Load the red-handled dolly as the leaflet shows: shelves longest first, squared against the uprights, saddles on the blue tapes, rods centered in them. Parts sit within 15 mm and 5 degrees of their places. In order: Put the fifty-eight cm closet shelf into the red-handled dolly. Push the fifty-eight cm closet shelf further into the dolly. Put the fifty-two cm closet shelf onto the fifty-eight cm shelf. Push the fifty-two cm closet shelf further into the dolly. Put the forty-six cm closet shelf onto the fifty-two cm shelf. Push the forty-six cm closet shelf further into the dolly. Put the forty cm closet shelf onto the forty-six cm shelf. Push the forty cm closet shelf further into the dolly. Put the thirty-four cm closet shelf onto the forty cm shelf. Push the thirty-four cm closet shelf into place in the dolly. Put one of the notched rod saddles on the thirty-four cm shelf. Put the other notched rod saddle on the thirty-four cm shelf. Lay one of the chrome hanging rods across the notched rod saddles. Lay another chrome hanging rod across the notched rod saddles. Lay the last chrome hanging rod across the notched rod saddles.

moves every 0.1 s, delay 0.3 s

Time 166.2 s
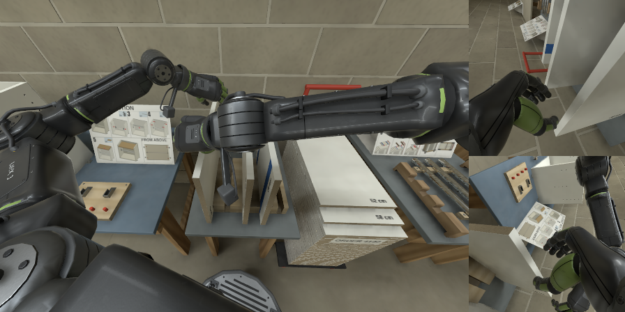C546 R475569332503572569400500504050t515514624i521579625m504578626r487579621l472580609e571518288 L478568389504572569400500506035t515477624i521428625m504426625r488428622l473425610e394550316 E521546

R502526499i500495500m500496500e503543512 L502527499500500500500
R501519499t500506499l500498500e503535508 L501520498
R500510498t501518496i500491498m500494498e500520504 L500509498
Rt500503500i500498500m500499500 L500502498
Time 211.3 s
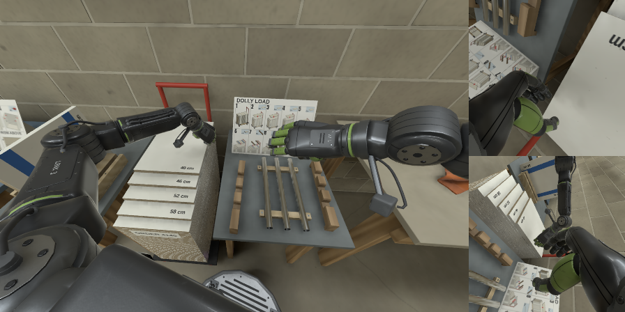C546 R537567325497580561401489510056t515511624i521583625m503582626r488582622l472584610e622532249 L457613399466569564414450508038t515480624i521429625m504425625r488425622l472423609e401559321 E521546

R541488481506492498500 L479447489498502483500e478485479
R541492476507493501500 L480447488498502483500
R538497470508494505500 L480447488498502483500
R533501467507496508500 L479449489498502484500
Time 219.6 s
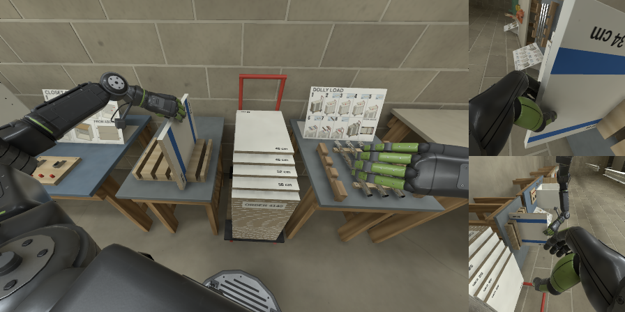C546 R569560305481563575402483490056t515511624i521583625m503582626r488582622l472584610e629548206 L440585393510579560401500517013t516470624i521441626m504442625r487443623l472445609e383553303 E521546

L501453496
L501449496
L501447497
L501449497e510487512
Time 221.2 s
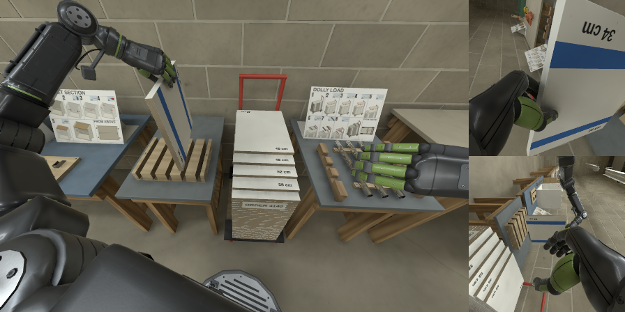C546 R569560304482563575402483490056t515511624i521583625m503582626r488582622l472584610e631548206 L441550393510579560401501516013t518469624i520440626m504442625r487446622l472445609e391545310 E521546

Lt495468486m500506497 B525463500
B529458500
B532453500
B535450500
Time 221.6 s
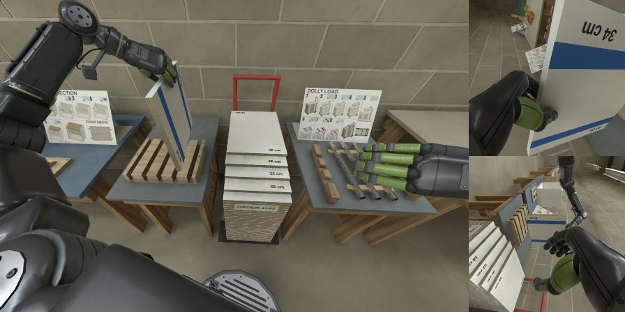C546 R569560304481563575402483490056t515511624i521583625m503582626r488582622l472584610e633548205 L441550393510579560401500516013t518469624i520440626m504442625r488445622l472445609e393545311 E521546

B537447499
L501495497 B539444499
B540443500
Lt494469486m500506498 B540443500
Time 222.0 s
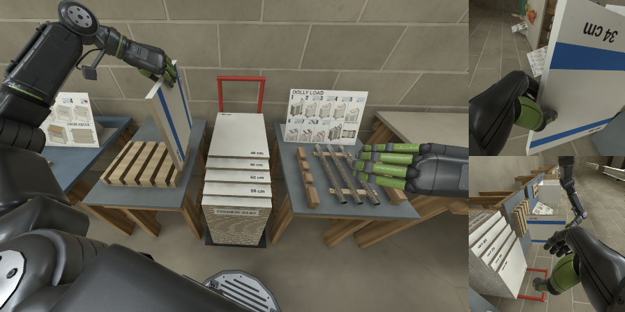C546 R569560304481563575402483490056t515511624i521583625m503582626r488582622l472584610e630548205 L441550393510579560401500516013t517469624i520440626m504442625r487445622l472445609e390545310 E521546

B540443500
B539445500
B537447500
B534450500
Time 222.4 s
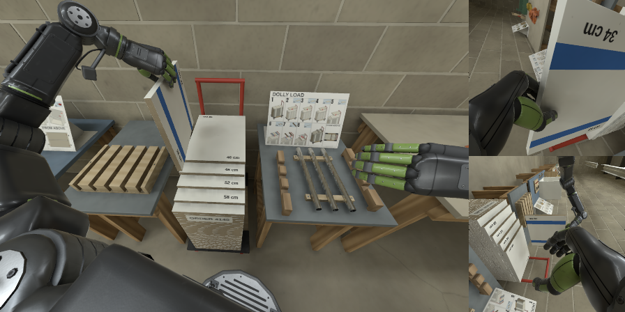C546 R569560304481563575402483490056t515511624i521583625m503582626r488582622l472584610e633548206 L441550393510579560401500516013t517469624i520440626m504442625r487445622l472445609e392545310 E521546

B531455500
B528460500
B525465500
B521471500
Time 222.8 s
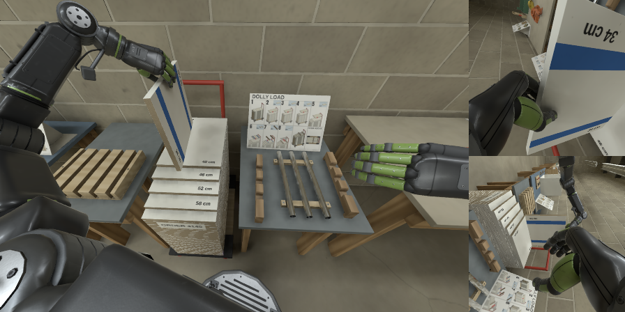C546 R568560304481563575402483490056t515511624i521583625m503582626r488582622l472584610e631548205 L440550393510579560401500516013t516469624i520440626m504442625r487445622l472445609e391545310 E521546

Lt493469486i500523490m501506497 B516477500
B511484500
B506491500
Lt493469486i504524489
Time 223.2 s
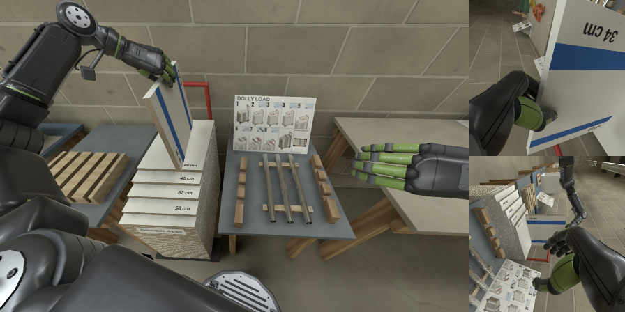C546 R568560304481563575402482490056t515511624i521583625m503582626r488582622l472584610e629548205 L440550392510579560401500516013t516469624i520440626m504442625r487445622l472445609e389545309 E521546

hold
hold
Lt492468486i500522491
Li499519492m500505498r501509496
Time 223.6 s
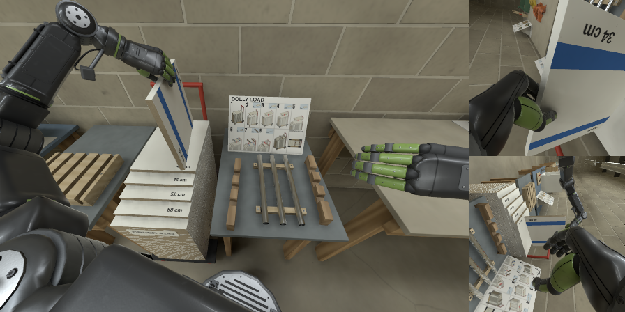C546 R568560304481563575402483490056t515511624i521583625m503582626r488582622l472584610e628548205 L440550392510579560401500516013t516469624i519441626m504442625r487445622l472445609e388545309 E521546

Lt495466485i498516493r501510495
hold
hold
hold
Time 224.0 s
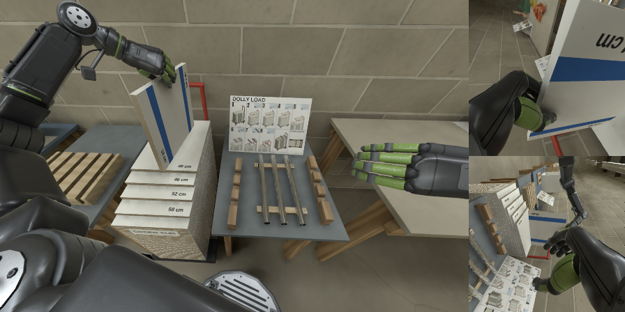C546 R569560304481563575402483490056t515511624i521583625m503582626r488582622l472584610e629548205 L441550393510579560401501516013t513472625i523445625m504442625r487442623l472445609e389545310 E521546

Lt497466485i500518492r501507497
L502495498500500501500
L503496500500500503500
L505498504501500507500
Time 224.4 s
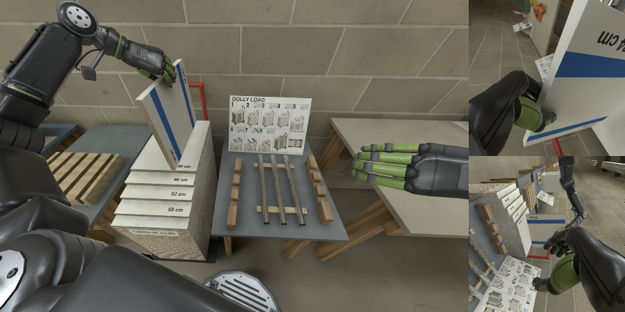C546 R569560304481563575402483490056t515511624i521583625m503582626r488582622l472584610e629548205 L441550393511579560401501516013t513471625i520443625m504443625r487444622l472445609e389545309 E521546

L508501509502500511500
L510503513502500515500
L511505516501500517500
L512505517501500519500
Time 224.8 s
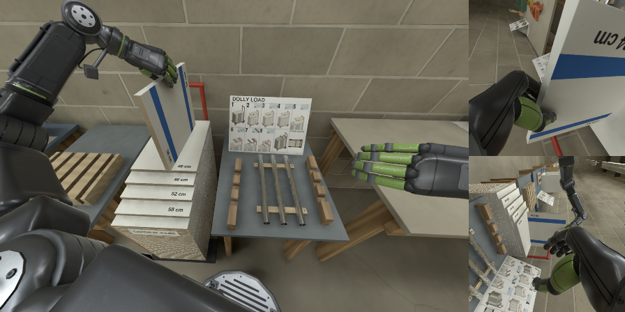C546 R569560304481563575402483490056t515511624i521583625m503582626r488582622l472584610e629548205 L442551395505580560402494516013t514471625i520443625m504442625r487443622l472445609e392544313 E521546

L513506518502500520500
L513506517502500520500
L512506517502500520500i500521491m500504499
L512506517502500519500
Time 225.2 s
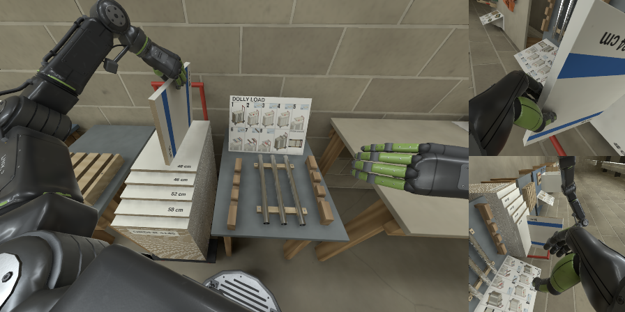C546 R569560304481563575402483490056t515511624i521583625m503582626r488582622l472584610e629548205 L445556403485578561406469516013t514470624i520442626m504442625r487445621l472445609e403541322 E521546

L511509515502500518500
L510511511501500516500i492519492m500504498r501503498
L510513507501500513500e520498508
L512515503501500510500e515501506
